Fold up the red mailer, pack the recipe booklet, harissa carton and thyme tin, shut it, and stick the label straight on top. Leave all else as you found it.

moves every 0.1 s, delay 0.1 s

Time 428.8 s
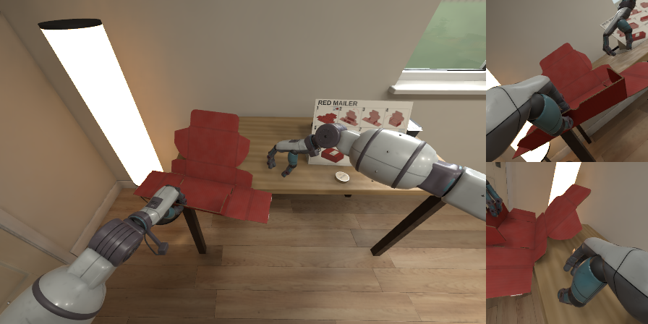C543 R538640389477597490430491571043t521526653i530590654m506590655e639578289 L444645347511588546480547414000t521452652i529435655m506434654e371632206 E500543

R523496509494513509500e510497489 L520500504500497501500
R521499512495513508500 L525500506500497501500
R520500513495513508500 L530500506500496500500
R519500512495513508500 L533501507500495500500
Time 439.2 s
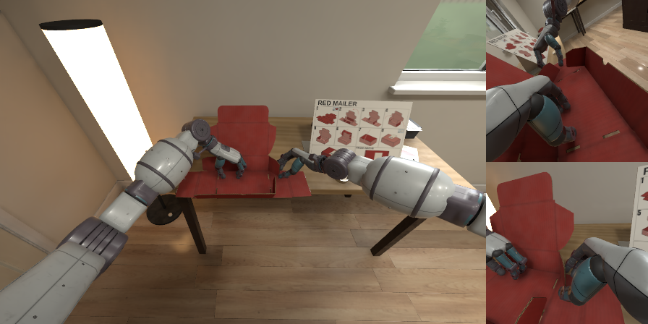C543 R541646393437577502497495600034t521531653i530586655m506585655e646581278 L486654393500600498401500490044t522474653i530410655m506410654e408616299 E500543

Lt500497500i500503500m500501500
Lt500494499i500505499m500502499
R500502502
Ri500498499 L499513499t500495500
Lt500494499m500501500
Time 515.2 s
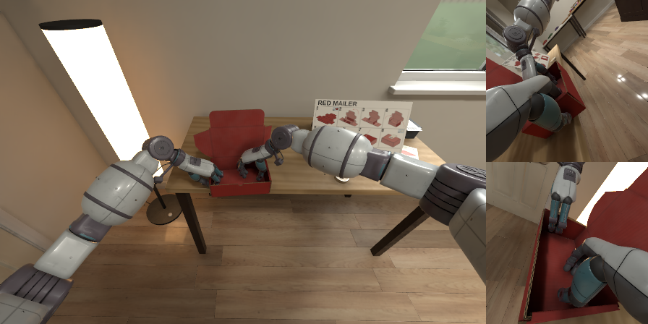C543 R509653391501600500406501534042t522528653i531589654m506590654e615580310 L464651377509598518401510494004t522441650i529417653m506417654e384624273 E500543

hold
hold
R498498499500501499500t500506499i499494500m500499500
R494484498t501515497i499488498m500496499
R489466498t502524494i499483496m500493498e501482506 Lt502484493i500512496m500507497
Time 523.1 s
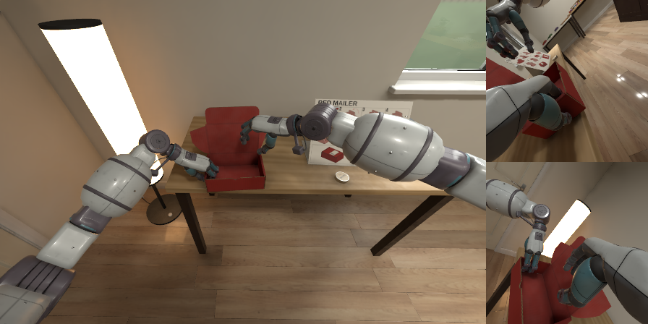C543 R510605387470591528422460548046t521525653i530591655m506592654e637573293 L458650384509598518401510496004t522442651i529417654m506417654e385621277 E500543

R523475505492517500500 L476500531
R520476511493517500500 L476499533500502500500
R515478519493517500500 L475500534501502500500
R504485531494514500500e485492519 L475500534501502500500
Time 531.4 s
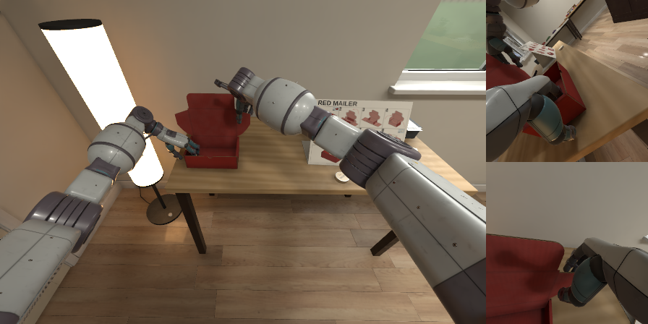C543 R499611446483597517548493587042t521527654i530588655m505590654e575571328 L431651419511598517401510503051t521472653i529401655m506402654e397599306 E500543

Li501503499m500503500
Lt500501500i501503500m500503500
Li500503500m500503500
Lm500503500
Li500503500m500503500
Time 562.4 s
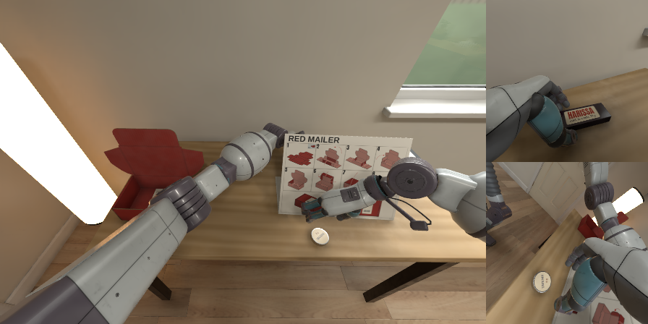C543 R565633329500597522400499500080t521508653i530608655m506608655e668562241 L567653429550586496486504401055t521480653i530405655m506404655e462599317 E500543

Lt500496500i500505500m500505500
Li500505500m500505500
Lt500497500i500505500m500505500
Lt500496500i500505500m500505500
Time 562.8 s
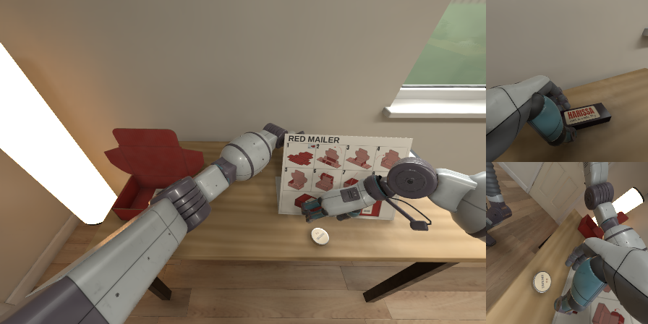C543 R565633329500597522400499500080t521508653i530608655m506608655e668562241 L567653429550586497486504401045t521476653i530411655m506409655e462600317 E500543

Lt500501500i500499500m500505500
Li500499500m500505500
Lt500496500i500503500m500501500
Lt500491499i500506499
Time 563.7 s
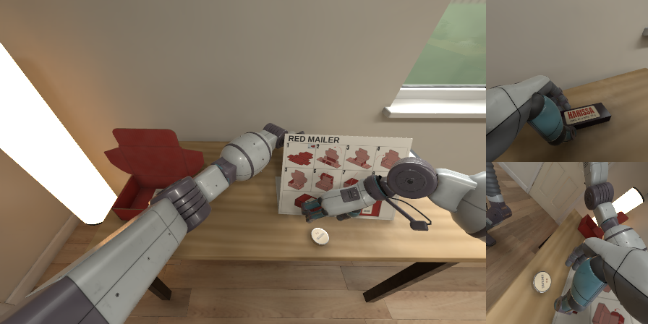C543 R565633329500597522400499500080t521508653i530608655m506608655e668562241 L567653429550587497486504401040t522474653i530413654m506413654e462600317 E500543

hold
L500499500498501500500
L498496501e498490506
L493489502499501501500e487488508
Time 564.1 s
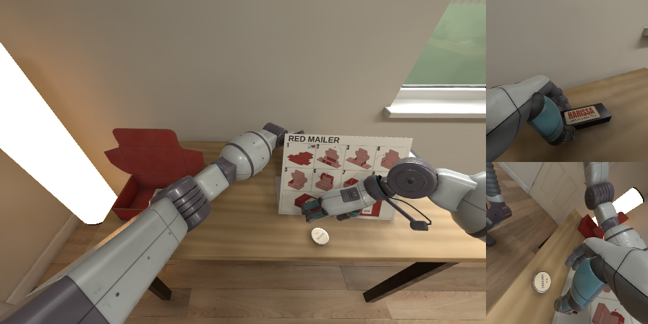C543 R565633329500597522400499500080t521508653i530608655m506608655e668562241 L567653429550586495486502401040t522474653i530414655m506413654e462599317 E500543

L486481502502501501500t500491499m500503499e477492507
L478474501507500500500t500490498e465501502
L473466500511500499500t500491499e457505499
L473459497509500500500t501489499e458501500
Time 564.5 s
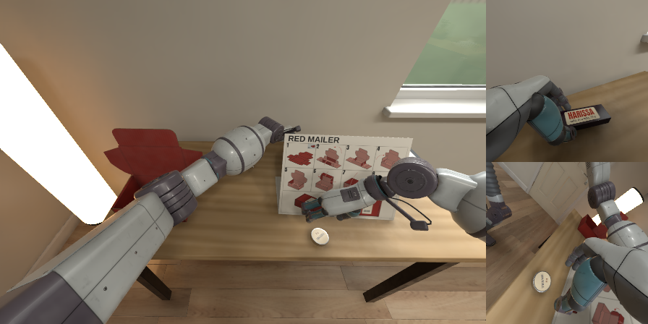C543 R565633329499597522400499500080t521508653i530608655m506608655e668562241 L560644430549587501485509401040t521474653i530414655m506413654e453597320 E500543

L476452495505500500500e464494503
L480446495e470487505
L480446494t501490498e473483506
L480446494498500499500e476481506
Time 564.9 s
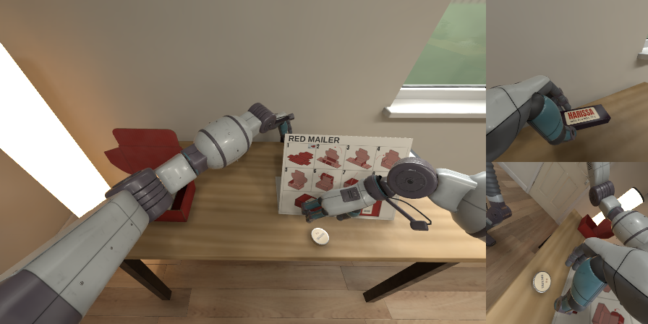C543 R565633329499597522400499500080t521508653i530608655m506608655e668562241 L551624428549587507486516402040t521474654i530414655m506413654e437595320 E500543

L480445494e478480506
L480445494e483484505
L480446493499500500500e484486504
L477448489e481485503
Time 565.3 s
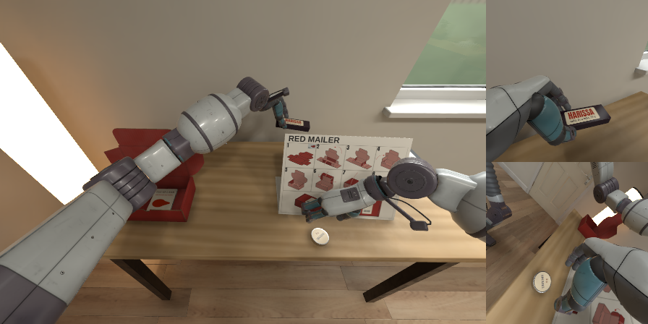C543 R565633329499597522400499500080t521508653i530608655m506608655e668562241 L542602426550587507487515402040t521474653i530414655m506413654e428588322 E500543

L472453485499499500500e474485500
L466463477e466490495
L461476470499499500500e459498489
L458490464e454506482
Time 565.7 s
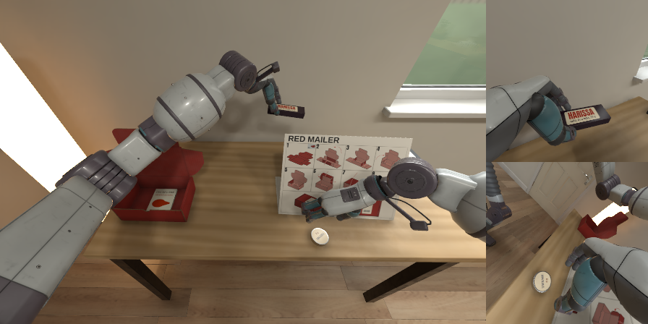C543 R565633329499597522400499500080t521508653i530608655m506608655e668562241 L530584418550587507488515402040t521474653i530414655m506413654e417583322 E500543

L457500462e453510478
L458505461498500500500e453511474
L458508460e454510472
L458507460498500500500e454507469
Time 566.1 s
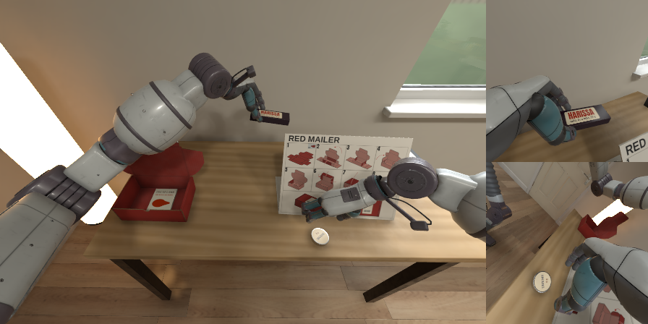C543 R565633329499597522400499500080t521508653i530608655m506608655e668562241 L512584402550587508490514402040t521474653i530414655m506413654e398586313 E500543

L458508460498499500500e454506467
L458507461e455503465
L458508460e455502463
L458507461498500500500e455499460
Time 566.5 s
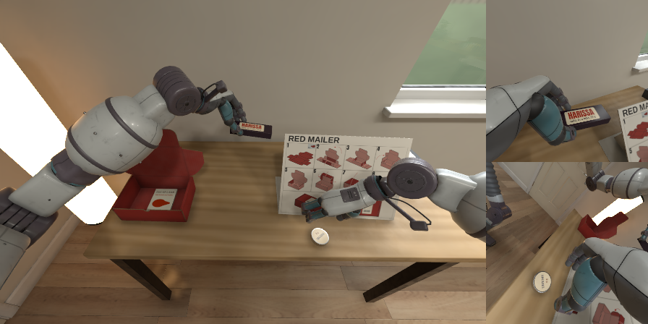C543 R565633329499597522400499500080t521508653i530608655m506608655e668562241 L495586386549587508491514401040t521474653i530414655m506413654e379589299 E500543

L458508461e456496457
L458506461499499500500e456491454
L457507460
L457508461498499499500
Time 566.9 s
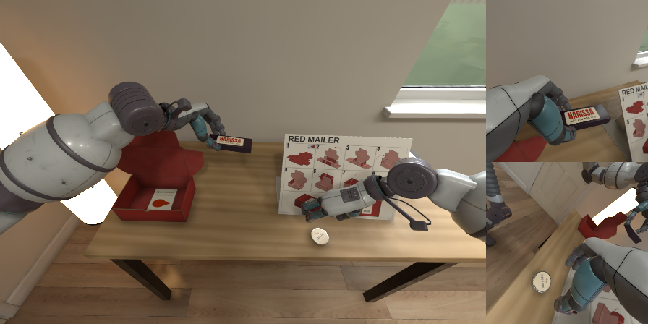C543 R565634329499597522400499500080t521508653i530608655m506608655e668562241 L477589369549587508493513401040t521474653i530414655m506413654e360588281 E500543

L457509463t502489499
L456512467
L454516471499499500500
L453520478
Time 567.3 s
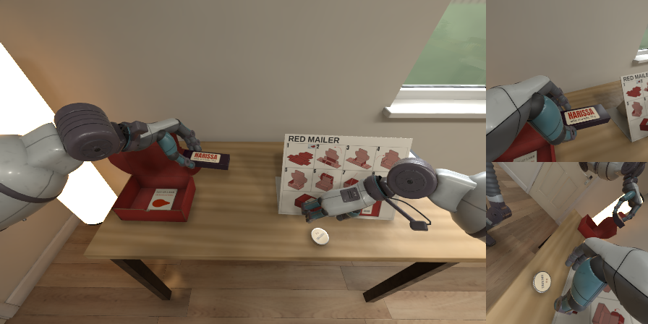C543 R565633329499597522400499500080t521508653i530608655m506608655e668562241 L460593354550586508494512401040t522474654i530414655m506413654e343580258 E500543

L453523484498499500500e473457449
L454527492
L455529498499499500500
L457531502499499500500
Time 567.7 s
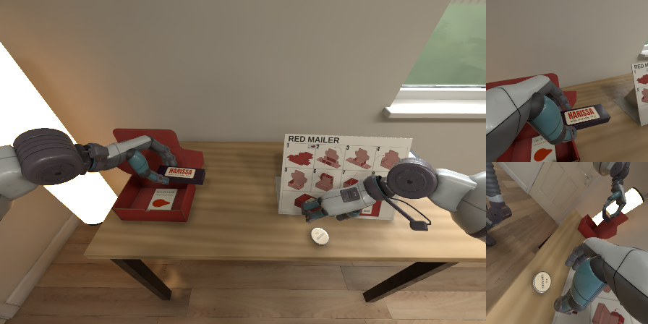C543 R565633329499597522400499500080t521508653i530608655m506608655e668562241 L440603348550587507495511401040t522474654i530414655m506413654e332564237 E500543

L458531505499499500500
L458531506499499499500
L458532505499498500500
L458532505
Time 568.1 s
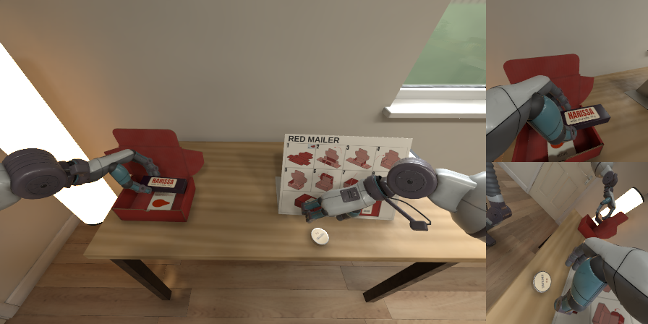C543 R565633329499597522400499500080t521508653i530608655m506608655e668562241 L423616350550586507496510401040t522474654i530414655m506413654e329554228 E500543

L461529505500498500500
L475519504
hold
L500500500
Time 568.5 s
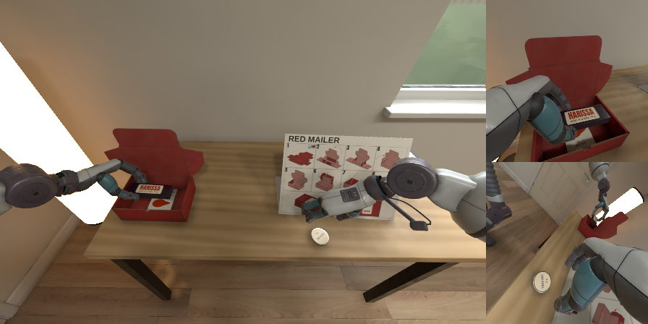C543 R565633329500597522400499500080t521508653i530608655m506608655e668562241 L410626352550586507498509400040t522474654i530414655m506413654e328551225 E500543

hold
L500502500
L498513503498500500500
L497525507497500500500
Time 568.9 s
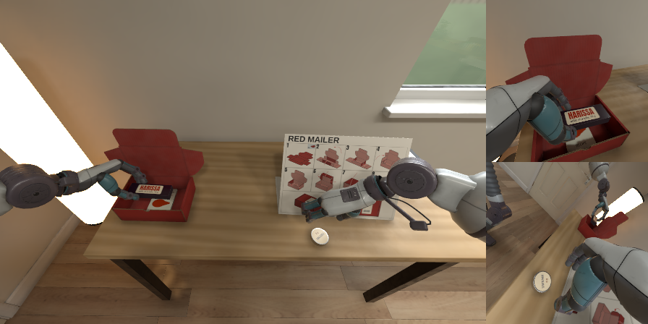C543 R565633329500597522400499500080t521508653i530608655m506608655e668562241 L410627352550586507498509400040t522474654i530414655m506413654e328551225 E500543

L498532510497500500500
L499533509497500500500
L500531508497500500500
L500529506498500500500
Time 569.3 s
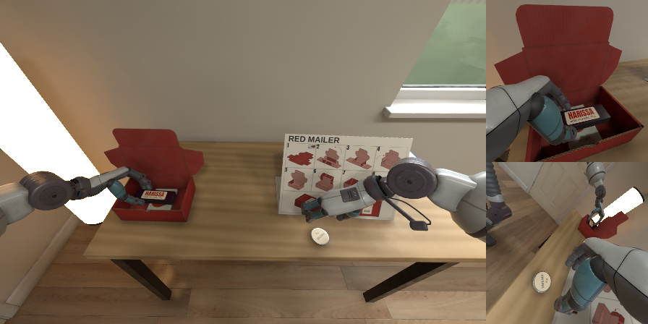C543 R565633329500597522400499500080t521508653i530608655m506608655e668562241 L409640355550587503498504400040t522474654i530414655m506413654e330561229 E500543

L500524504e504514507
L499519501
L500510500
L500504499
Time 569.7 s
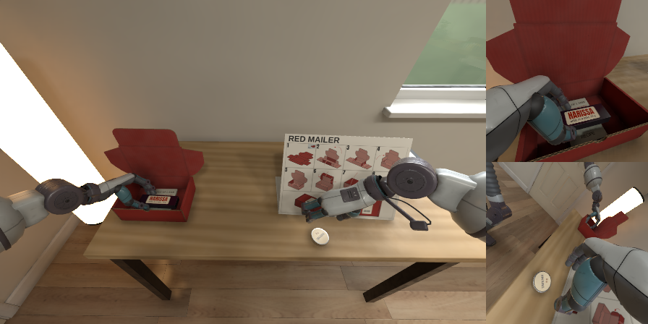C543 R565633329500597522400499500080t521508653i530608655m506608655e668562241 L409649356550587502498503400040t522474654i530414655m506413654e332567232 E500543

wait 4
Rt500503500i500497500m500497500 Lt500495499i500504499m500501500
Ri500498500m500499500 Lt499500500i500501500m500501500
Rt500510500i500494500m500496500 Lt500501500i500499500m500499500
Rt500502500i500499500m500498500
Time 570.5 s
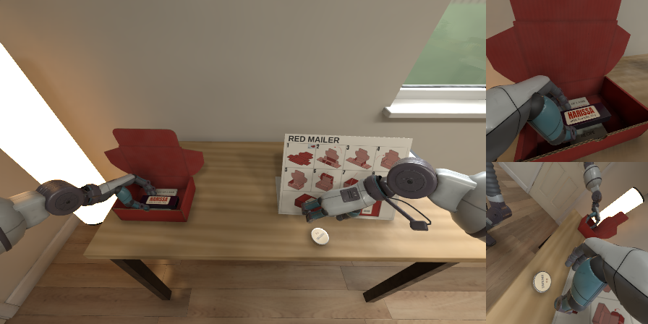C543 R565633329500597522400499500076t522510653i530606655m506606655e668562241 L409650356550587502498503400041t522475654i530413655m506413655e332568232 E500543

Rt500505500i500496500m500497500 Lt500501500i500499500m500499500
Rt500497500i500502500m500501500 Li500499500m500498500
Rm500501500 Lt500505500i500495500m500495500
Ri500502500m500501500 Li500491500m500494500
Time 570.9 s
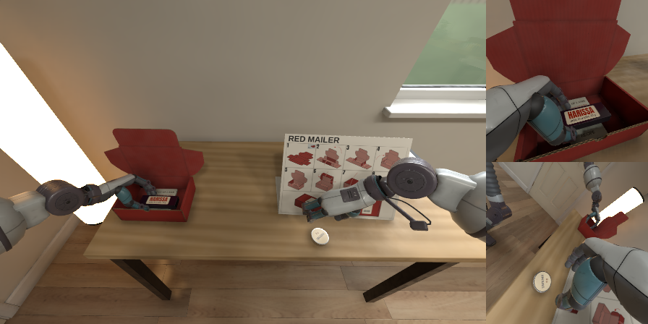C543 R565633329500597522400499500070t522514653i530603655m506605655e668562241 L409650356550587502498503400045t522476654i530411655m506411655e332568232 E500543

Lt500503500i500494500
Lt500500499i500498500
hold
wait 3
L500494500
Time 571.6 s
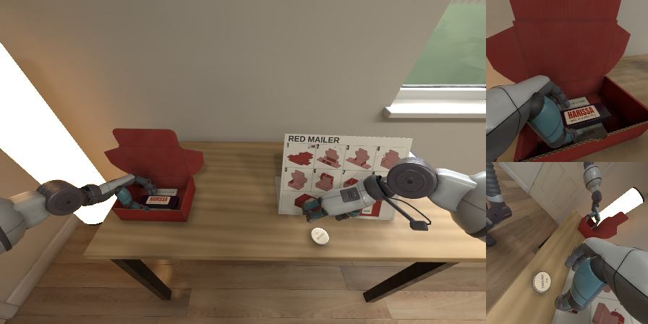C543 R565633329500597522400499500073t521512653i530605655m506605655e668562241 L409650356550587502498503400054t522479653i530405655m506405655e332568232 E500543

L500483499
L500470496501500500500
L500460492503500500500
L495458489504502501500
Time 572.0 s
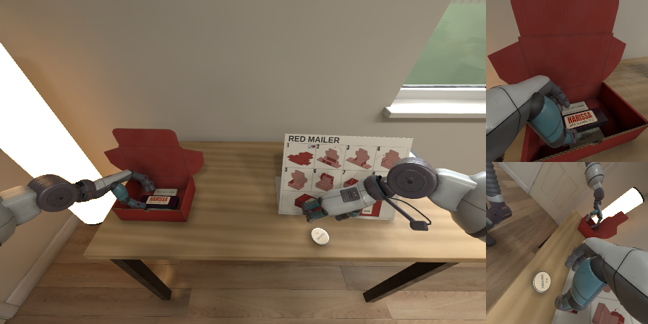C543 R565633329500597522400499500073t521512653i530605655m506605655e668562241 L409641355550587503498504400054t522479653i530405655m506405655e331564230 E500543

L488462486505506502500
L481469485505510502500
L476477486505513502500
R500504499498500500500 L474482486504514503500
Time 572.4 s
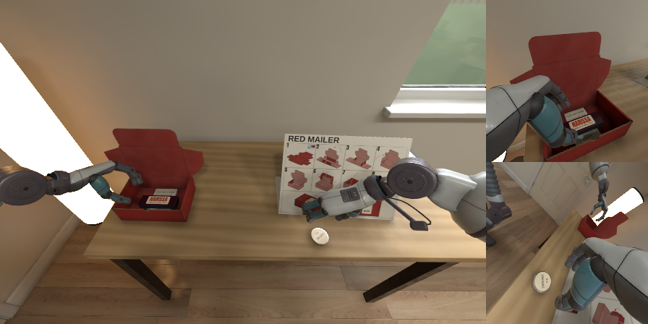C543 R565633329499597522400499500073t521512653i530605655m506605655e668562241 L403626349548588504488511401054t522479653i530405655m506405655e328548224 E500543

R500514493494500500500 L472483487505515504500
R500524489490500500500 L471482486505515504500
R500528487488500500500 L470481485505516504500
R500528489489500500500 L470481485505516504500
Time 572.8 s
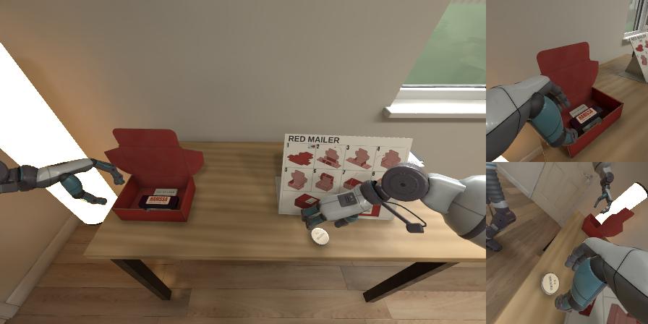C543 R565640325499599513400499500073t521512653i530605655m506605655e667565242 L391619343543590501467517407054t522479653i530405655m506405655e327536219 E500543

R500528492491500500500 L470481485505516504500
R500525497493500500500 L470482485505516504500
R500519499496500500500 L470481485504516504500
R500513500 L474484486504514503500
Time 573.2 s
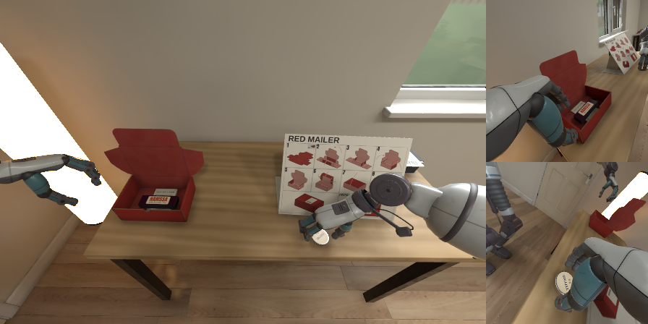C543 R565651322499600500400499500073t521512653i530605655m506605655e665571245 L379611337537593500446521419054t522479653i530405655m506405655e328528214 E500543

R500506500 L484491491502508502500
hold
hold
hold
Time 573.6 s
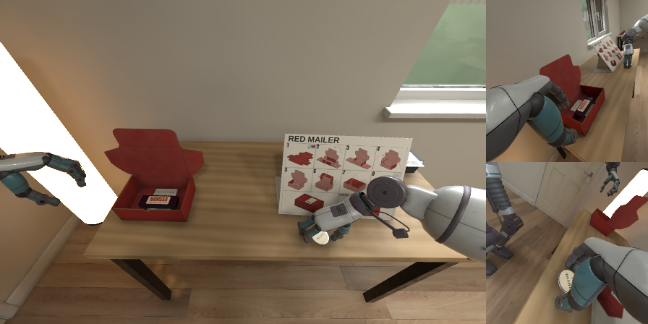C543 R565653322499600500400499501073t521512653i530605655m506605655e664573246 L373608334535594499438522425054t522479653i530405655m506405655e328526212 E500543

R500501500t500503500i500498500m500497500
R500501500500500500500t500505500i500495500m500495500
Rm500495500
Rt500505500i500495500m500495500
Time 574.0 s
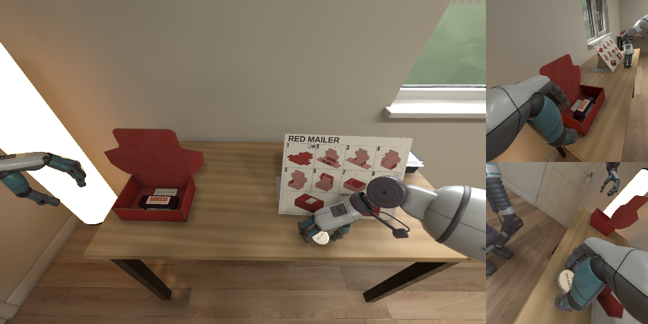C543 R565653322499600500400499501068t522514653i530602655m506602655e664573245 L373608334535594498438522425054t522479653i530405655m506405655e328526212 E500543

Rt500504500i500495500m500495500
Rt500504500i500495500m500495500
Rt500504500i500495500m500495500
Rt500504500i500495500m500495500
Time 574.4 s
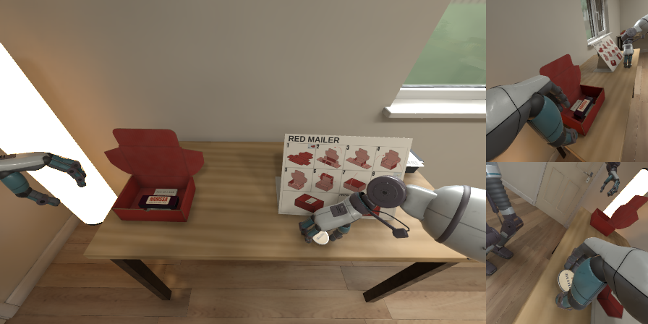C543 R565653322499600500400499501060t522516653i530597655m506596655e664573245 L373608334535594498438522425054t522479653i530405655m506405655e328526212 E500543

Rt500504500i500495500m500495500
Rt500505500i500494500m500495500
Rt499500500i500494500m500499500
Ri500494500m500501500
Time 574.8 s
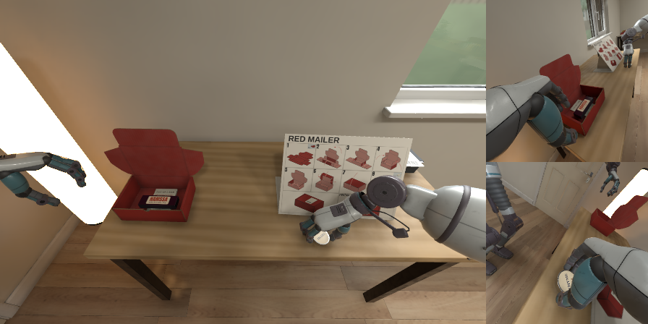C543 R565653322499600500400499501053t522518654i530592655m506591655e664573245 L373608334535594498438522425054t522479653i530405655m506405655e328526212 E500543

Ri500497500
Rt500507499i500496499m500497499
Rt501513499i500493499m500495499
Rt502517498i500490498m500494499
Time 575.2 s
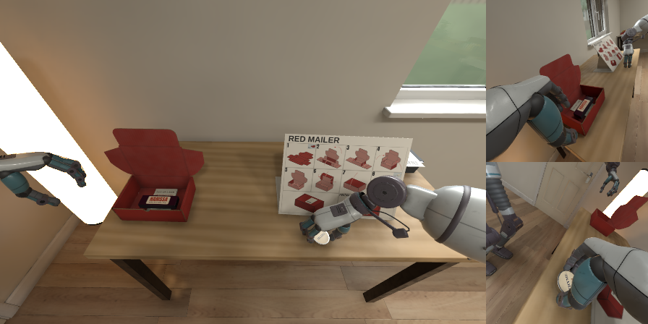C543 R565653322499600500400499501052t521518653i530590655m506591655e664573245 L373608334535594498438522425054t522479653i530405655m506405655e328526212 E500543

hold
Rt501516498i499489498m500493499
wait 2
R500494500
R501486501
R500475504505500500500
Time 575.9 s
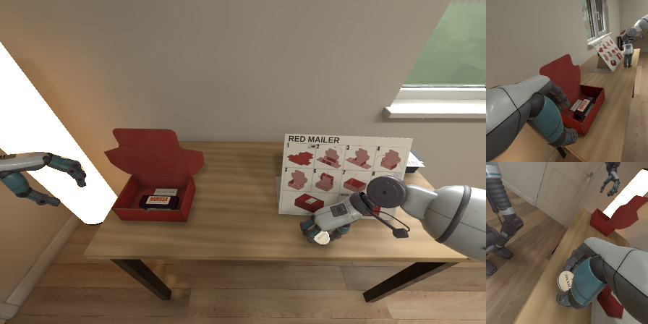C543 R565652322499600500400499501050t521519653i530589655m505590655e664572245 L373608334535594498438522425054t522479653i530405655m506405655e328526212 E500543

R498467505510500500500
R490462507511501500500
R479460508508503500500e501491505
R468462509504504500500e495501518
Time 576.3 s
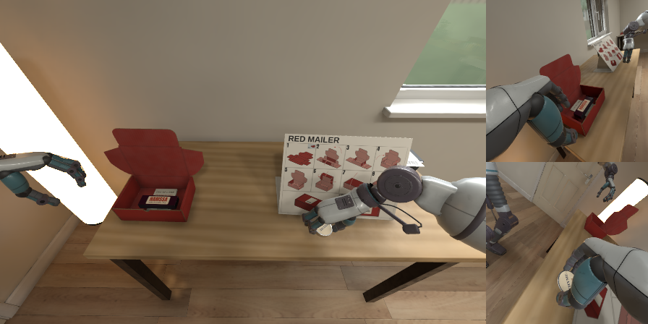C543 R563640324499599511400499501050t521519653i530589655m505590655e666567243 L373608334535594498438522425054t522479653i530405655m506405655e328526212 E500543

R460465509501505501500e490510526
R454470509500505501500e485516534
R452475509500506501500
R449483509499506501500
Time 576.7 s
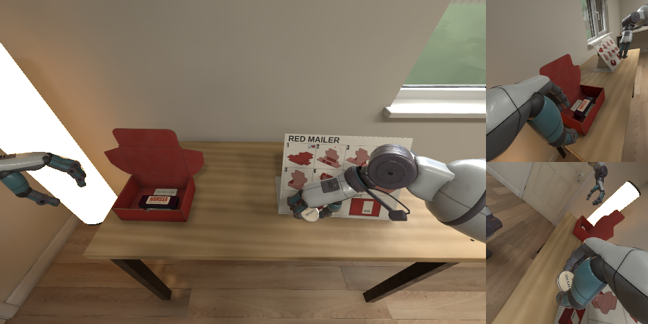C543 R548625328500599514400499508050t521519653i530589655m505590655e663570253 L373608334535594498438522425054t522479653i530405655m506405655e328526212 E500543

R447488509499507501500
R445493510500507501500
R445496510500507502500
R445499510500506502500e462522541
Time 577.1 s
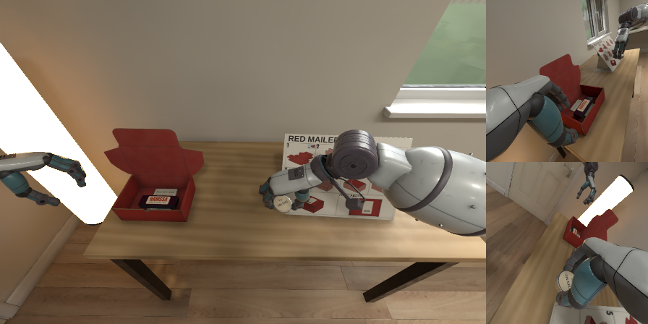C543 R526620332501599513402499518050t521519653i530589655m505590655e650580271 L373608334535594498438521425054t522479653i530405655m506405655e328526212 E500543

R446500509500506501500
R446500510500507501500
R446501509500507501500 L500500500
R445500510500507501500
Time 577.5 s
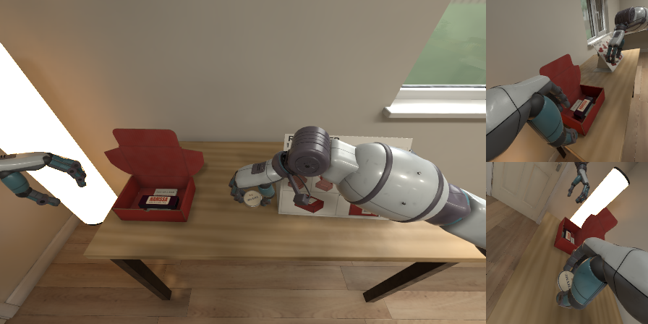C543 R503619336501599512404497527050t521519653i530589655m505590655e633590289 L373608334535594498438521425054t522479653i530405655m506405655e328526212 E500543

R445500510500507501500
R445500510500506502500e450513530
R446501509500506502500e449511527
R446501510500507501500e447510524
